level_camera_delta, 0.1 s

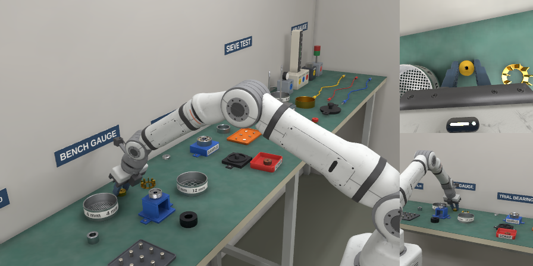R -278 654 1136, -41 84 35, 65 0 76, 29. Camera 675, -1 38 92, 100 3 0

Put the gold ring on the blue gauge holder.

R500489500500500500491
